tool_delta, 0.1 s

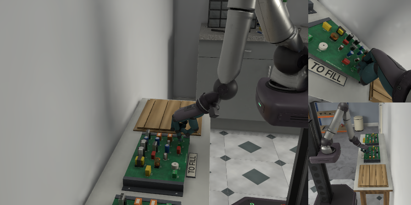R 90 542 950, -9 99 11, -98 -10 17, 0, tips 21 44 80, 17 49 125, 6 44 74, -10 40 66, -22 38 59. Base. Camera 586, 0 39 92, 100 1 0

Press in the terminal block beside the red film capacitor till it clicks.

R501498509500500500500t500499500i500500500m500500500r500500500l500500501 B500500500
